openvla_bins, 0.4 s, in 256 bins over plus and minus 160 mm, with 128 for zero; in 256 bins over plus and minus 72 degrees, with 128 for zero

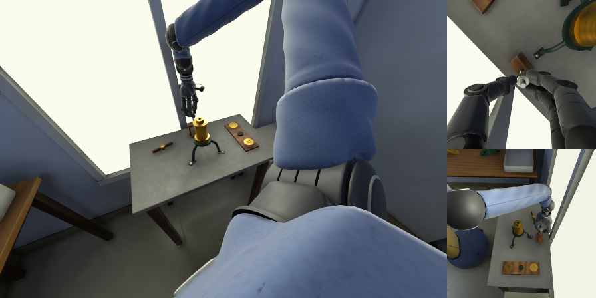R -176 -207 842, 0 70 71, -30 68 -67, 16, tips 0 -20 176, 15 19 178, -15 19 178. Base. Camera 608, 0 -70 -71

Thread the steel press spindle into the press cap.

129 102 96 128 127 127 2 128 128 128 128 128 128 128 128 128 128 128 128
